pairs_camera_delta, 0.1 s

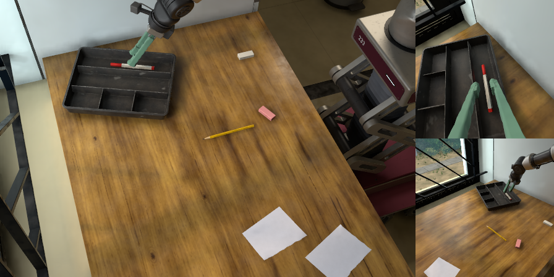R -219 -244 1483, -53 45 72, 7 -82 56, 25. Camera 1150, 4 -56 -83

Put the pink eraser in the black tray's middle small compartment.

position x=+32 y=-2 z=-28 rotation rx=+0.1 ry=+1.6 rz=+3.8 grip=+11
